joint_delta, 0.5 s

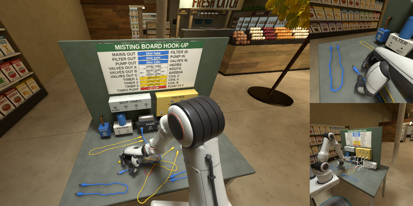R joints -26 23 135 -71 -44 83, 354 354 814, -37 28 -89, 59 81 1, 16, tips 24 40 154, 24 93 157, 9 61 105, -14 57 94, -30 56 84. Torso joints 502. Base. Camera 29 161 1584, 81 3 -59, 4 -100 0

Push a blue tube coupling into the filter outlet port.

R465493528624535449492t501507498i501494498m500501499r500500499l500500499 B500500500
